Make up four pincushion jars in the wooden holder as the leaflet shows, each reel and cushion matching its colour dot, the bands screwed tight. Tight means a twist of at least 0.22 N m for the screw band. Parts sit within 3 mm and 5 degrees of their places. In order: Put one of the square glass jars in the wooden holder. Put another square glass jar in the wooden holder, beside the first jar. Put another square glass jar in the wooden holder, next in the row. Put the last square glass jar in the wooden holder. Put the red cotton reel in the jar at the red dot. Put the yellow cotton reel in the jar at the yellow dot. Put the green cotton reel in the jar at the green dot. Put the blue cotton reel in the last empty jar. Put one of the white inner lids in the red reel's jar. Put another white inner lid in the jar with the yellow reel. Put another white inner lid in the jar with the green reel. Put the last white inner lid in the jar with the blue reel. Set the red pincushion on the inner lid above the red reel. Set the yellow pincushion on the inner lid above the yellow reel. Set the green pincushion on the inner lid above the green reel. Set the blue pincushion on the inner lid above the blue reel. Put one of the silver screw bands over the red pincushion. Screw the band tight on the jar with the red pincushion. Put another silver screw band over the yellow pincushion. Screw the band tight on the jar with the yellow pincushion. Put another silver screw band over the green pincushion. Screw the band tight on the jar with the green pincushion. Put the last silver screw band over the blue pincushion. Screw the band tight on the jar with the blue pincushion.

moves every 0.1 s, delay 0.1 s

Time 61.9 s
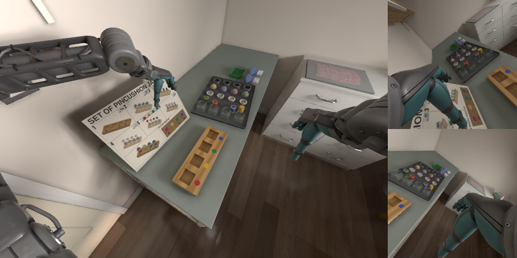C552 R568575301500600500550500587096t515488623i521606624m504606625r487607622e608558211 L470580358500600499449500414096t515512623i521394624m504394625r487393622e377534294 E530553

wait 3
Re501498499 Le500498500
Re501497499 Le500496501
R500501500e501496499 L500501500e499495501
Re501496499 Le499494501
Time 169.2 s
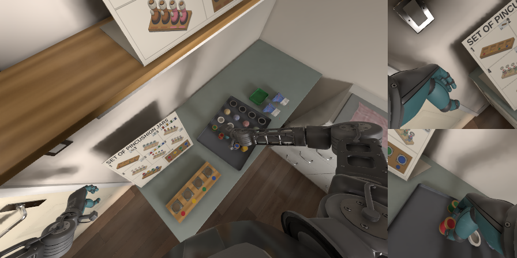C569 R550706318500600500443500582018t516524624i516569625m506544569r490540561e628596276 L392664233500600500558500418029t515475624i524431625m506431626r490460566e378537180 E481569

hold
Rm500500497r500501497
hold
Rm500500497r500501498
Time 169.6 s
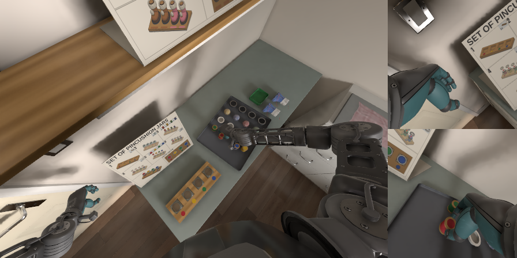C569 R550706318500600500443500582018t516524624i516569625m506544565r490542558e628596276 L392664233500600500558500418029t515475624i524431625m506431626r490460566e378537180 E481569

hold
hold
R499488499t501515497m500501499r500501499
R497475496
R492464488e510480499
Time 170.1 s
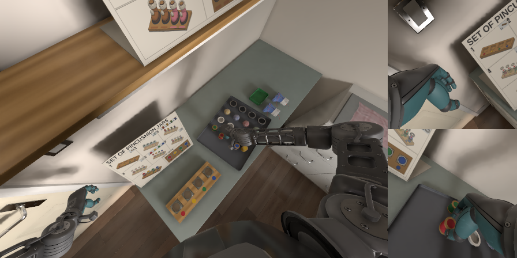C569 R550704318500600500443500582018t516524624i516569625m506544563r490543556e629595276 L392664233500600500558500418029t515475624i524431625m506431626r490460566e378537180 E481569

R486460479
R479465470
R474475462
R470483457499500500500
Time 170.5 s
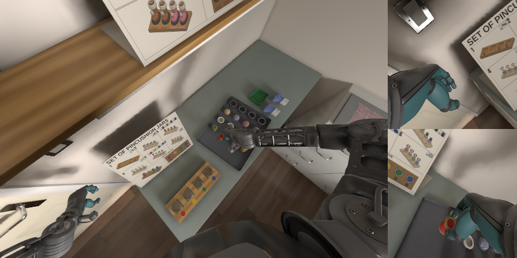C568 R544688309500600501443499582018t516524624i516569625m506545563r490543556e633588275 L392664233500600500558500418029t515475624i524431625m506431626r490460566e377537180 E481569

R470488456
R470493456e483519509
R469497455
R468499455
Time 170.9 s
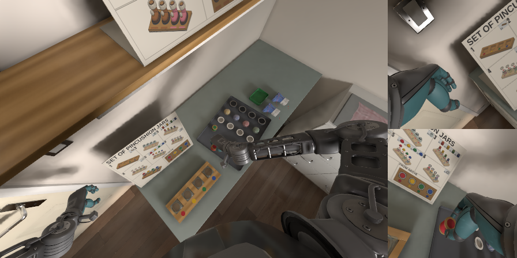C569 R532682290500600500443500582018t516524624i516569625m506545563r490543556e628594277 L392664233500600500558500418029t515475624i524431625m506431626r490460566e377537180 E481569

R469501454
R469501455
R469501455e463535502
R469501455e459535499
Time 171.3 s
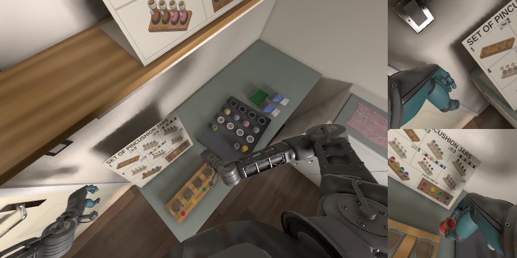C569 R518682271500600500443500582018t516524624i516569625m506545563r490543556e616608279 L392664233500600500558500418029t515475624i524431625m506431626r490460566e377537180 E481569

R469500455500499499500e458535493
R469500454e457534488
R469501455e456533484
R469501455e456531480
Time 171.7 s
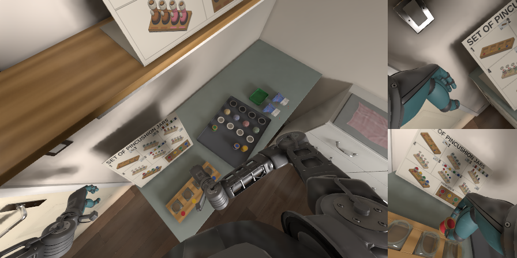C569 R504682251500600500442500582018t516524624i516569625m506545563r490543556e598624277 L392664233500600500558500418029t515475624i524431625m506431626r490460566e377537180 E481569

R470501454e456527476
R469501454e457523473
R470502456e458520470
R472503458e467519464
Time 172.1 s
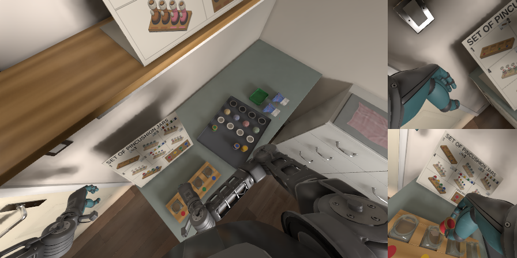C569 R491682231501600500442500582018t516524624i516569625m506545563r490543556e578636266 L392664233500600500558500418029t515475624i524431625m506431626r490460566e377537180 E481569

R475504462e477517460
R481505472500500501500e484511469
R488506483e492507478
R495504493e499504488
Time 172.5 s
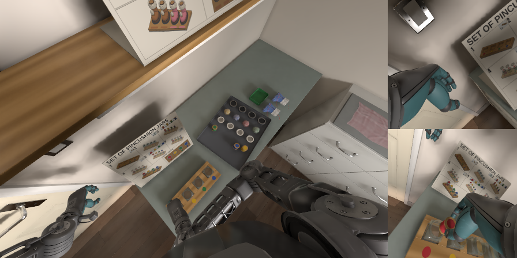C569 R480684215500600500443500582018t516524624i516569625m506545563r490543556e567642252 L392664232500600499558500418029t515475624i524431625m506431626r490460566e378537180 E481569

R499502497
hold
hold
hold
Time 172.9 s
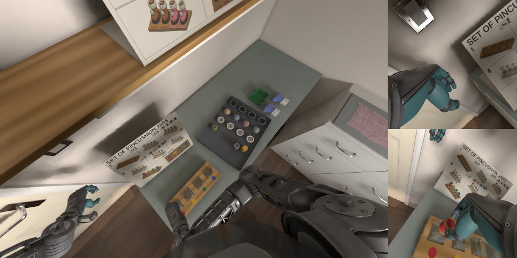C568 R478685214500600500443500582018t516524624i516569625m506545563r490543556e566643248 L392664233500600500558500418029t515475624i524431625m506431626r490460566e378537180 E481569

R499506500
R499512501
R500514500
R500514500
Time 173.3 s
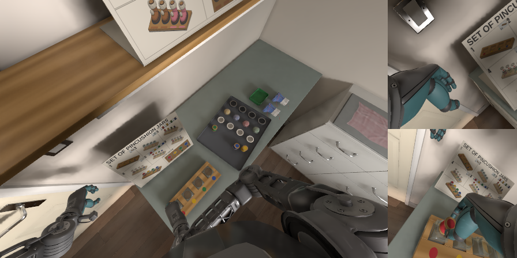C568 R478688214500600500443500582018t516524624i516569625m506545563r490543556e567644248 L392664233500600500558500418029t515475624i524431625m506431626r490460566e378537180 E481569

R500511500
R500508500
R500504500
hold
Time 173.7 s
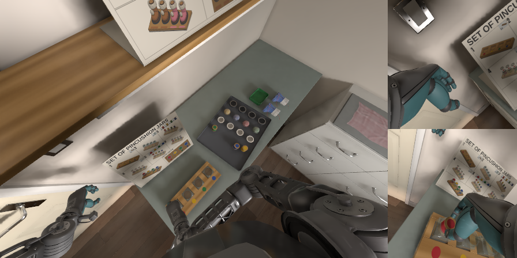C569 R478693214500600500443500582018t516524624i516569625m506545563r490543556e567644247 L392664233500600500558500418029t515475624i524431625m506431626r490460566e378537180 E481569

hold
Rt501511498i501489498
Rt500504499i500496499
Rt500499500i500501500
Rt500497500i500503500
Rt500495500i500505500
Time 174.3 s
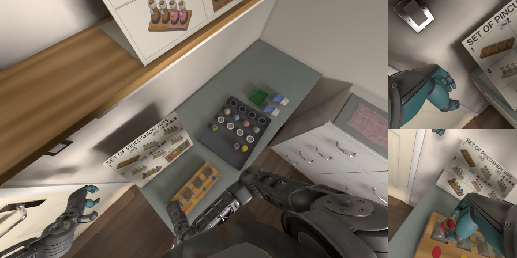C569 R478693214500600500443500582021t515522624i516571626m506545563r490543556e567644247 L392664233500600500558500418029t515475624i524431625m506431626r490460566e378537180 E481569

Rt500483500i500517500m500499505r500498504
Rt500475500i500526500m500499506r500497506
Rt500474499i500524499m500500506r500498508
Rt500483499m500500506
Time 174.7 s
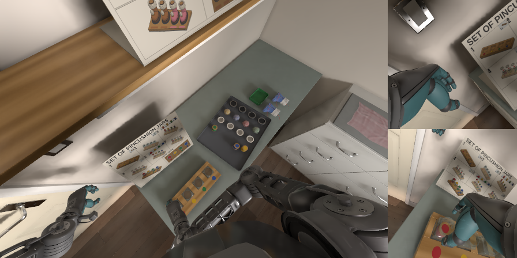C569 R478693214500600500443500582052t515502625i515594626m506544568r490541560e567644247 L392664233500600500558500418029t515475624i524431625m506431626r490460566e378537180 E481569

Rt500490498i500508498m500500505r500500504
Rm500500504
hold
hold
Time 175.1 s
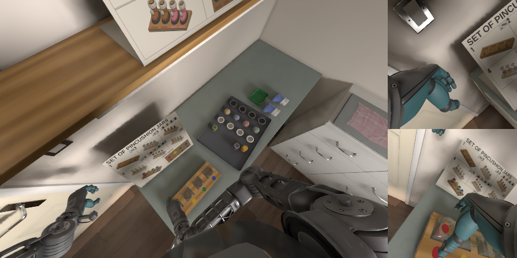C569 R478693214500600500443500582071t515488623i515605624m506544574r490540565e567644247 L392664233500600500558500418029t515475624i524431625m506431626r490460566e378537180 E481569

hold
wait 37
R508495506t500517502i500484502
R518491514t500518502i500483502e516496515
R530491523t500515501i500486501e528492523
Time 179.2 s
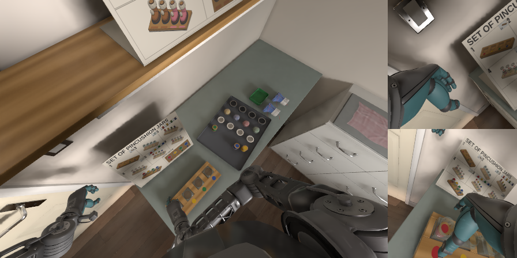C569 R479692214500600500443500582066t515491624i515601625m506544574r490540566e569644248 L392664233500600500558500418029t515475624i524431625m506431626r490460566e378537180 E481569

R538494529t500511500i500490500e539488526
R543496532500502499500t500512500i500490500e544485524
R544498533500505499500t500506500i500492500e545483521
R543499533500506500500t500504500e545480518
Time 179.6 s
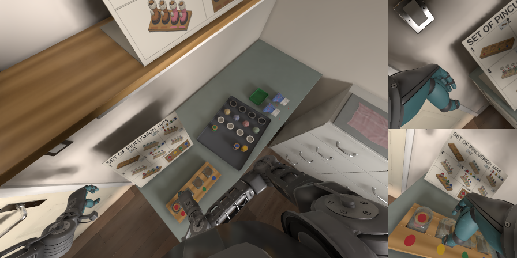C569 R495689226500600500443500582037t515511625i515582626m506544574r490540566e584639258 L392664233500600500558500418029t515475624i524431625m506431626r490460566e378537180 E481569

R543499533500507500500t500499500e545477515
R543499533500507500500t500504499i500494499m500500499r500500499e544474513
R543500533500507500500t500502500i500500499m500499500r500500501e544470510
R543500533501507500500r500500501e543467507
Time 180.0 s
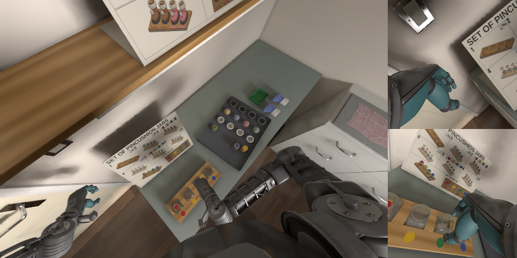C568 R513689240500600500452500588031t515514624i515577626m506544574r490540565e604629265 L392664233500600500558500418029t515475624i524431625m506431626r490460566e378537180 E481569

R543500533501507500500m500500501e541465505
R543500533500507500500e539463503
R543500533500507500500e537461500
R544500533500507500500e534459496
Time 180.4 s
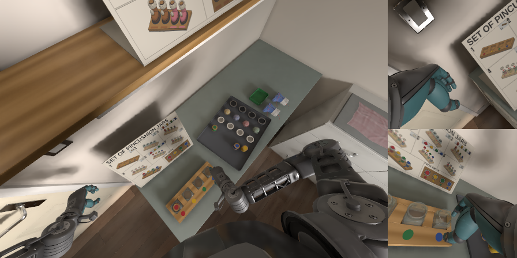C568 R532689255500600500461500592030t515516625i515578625m506543574r490540566e623613268 L392664233500600500558500418029t515475624i524431625m506431626r490460566e378537180 E481569

R543500533500507500500
R543500533500507500500
R544500533500507499500
R544500533500507500500
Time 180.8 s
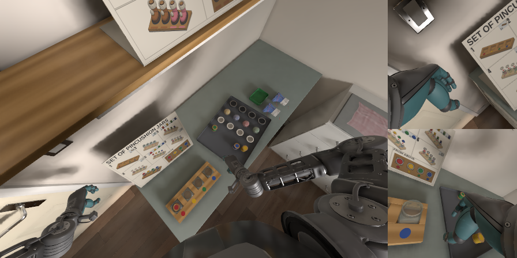C568 R551689269500600500471500596030t515516625i515578625m506544575r490540566e637595265 L392664233500600500558500418029t515475624i524431625m506431626r490460566e378537180 E481569

R543500533500507500500
R543502533500508500500
R542504533500507500500
R540507530500506500500
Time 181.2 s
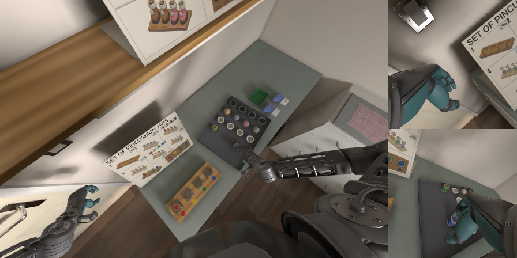C569 R570689283500600500482500598030t515516625i515578625m506544575r490540566e644581260 L392664233500600500558500418029t515475624i524431625m506431626r490460566e378537180 E481569

R535510526501506500500
R524513518501505500500
R513513510500503500500
R505508504
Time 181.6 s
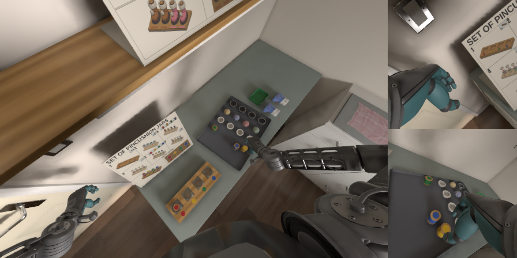C568 R585694294500600500490500600030t515516625i515578625m506544575r490540566e646576258 L392664233500600500558500418029t515475624i524431625m506431626r490460566e378537180 E481569

R501503501
hold
hold
hold
R500507500
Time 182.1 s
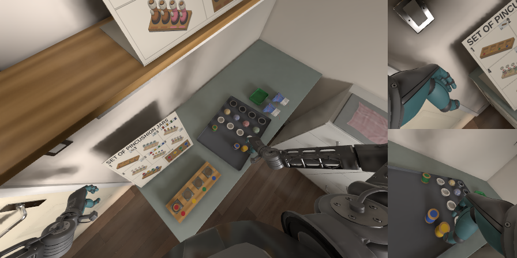C569 R587696295500600500491500600030t515516625i515578625m506544575r490540566e645577258 L392664233500600500558500418029t515475624i524431625m506431626r490460566e378537180 E481569

R500515500
R500519500
R500518500
R500514500
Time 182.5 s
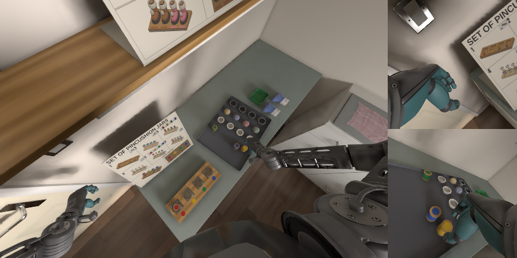C568 R587701295500600500491500600030t515516625i515578625m506544575r490540566e644581260 L392664233500600500558500418029t515475624i524431625m506431626r490460566e378537180 E481569

R500510500
R500506500
hold
hold
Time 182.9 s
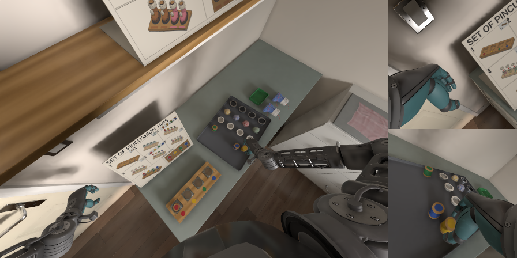C569 R586706295500600500491500600030t515516625i515578625m506544575r490540566e643585261 L392664233500600500558500418029t515475624i524431625m506431626r490460566e378537180 E481569

Rt500506500i500496501
hold
Rt500506500i500496500
Rt500505500i500494500
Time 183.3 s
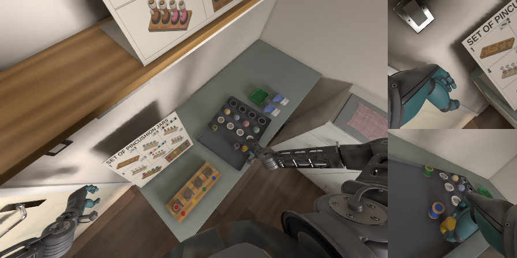C569 R586706295500600500491500600024t515521625i515575626m506544575r490540566e643585261 L392664233500600500558500418029t515475624i524431625m506431626r490460566e378537180 E481569

Rt500505500i500494500
Rt500505500i500495500
Rt500503499i500496499
Rt500509498i501491498m500500497r500500498
Rt501514496i502486496r500500497
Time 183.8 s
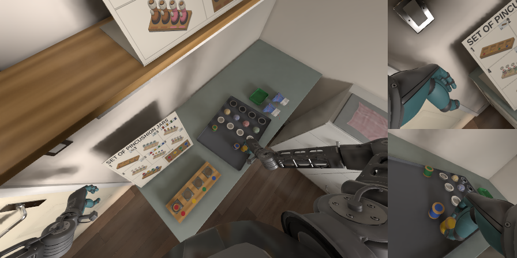C568 R586706295500600500491500600019t515524625i515571626m506544575r490540566e643585261 L392664233500600500558500418029t515475624i524431625m506431626r490460566e378537180 E481569

Rt501515496i502486496m500500497r500500497
Rt501515496i501485496m500500497r500500497
Rm500500497r500500497
Rm500500497r500500497
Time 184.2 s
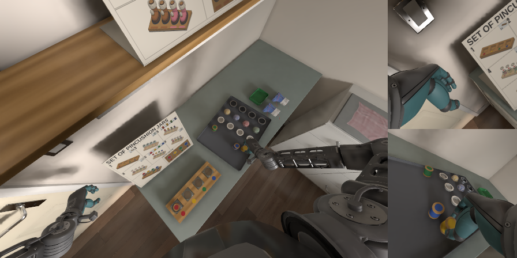C569 R586706295500600500491500600017t515525624i516570625m507544571r490540563e643585261 L392664233500600500558500418029t515475624i524431625m506431626r490460566e378537180 E481569

Rm500500497r500501497
hold
Rm500500497r500501497
hold
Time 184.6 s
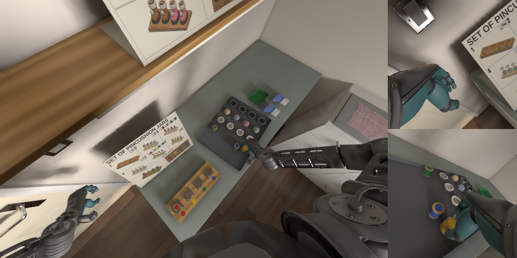C569 R586706295500600500491500600017t515525624i515570625m507544567r490541559e643585261 L392664233500600500558500418029t515475624i524431625m506431626r490460566e378537180 E481569

Rm500500497r500501498
hold
hold
R500487500m500501499r500501499
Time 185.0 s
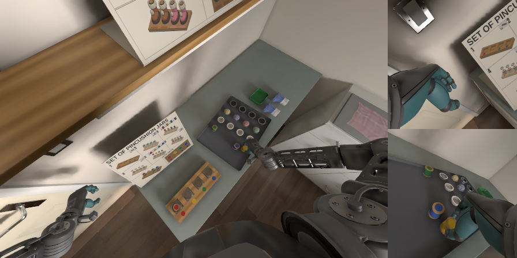C569 R586706295500600500491500600017t515525624i515570625m507544563r490543556e643585261 L392664233500600500558500418029t515475624i524431625m506431626r490460566e378537180 E481569

R498473498500499500500
R492462494500497500500
R484457488500494500500
R473462481500493500500
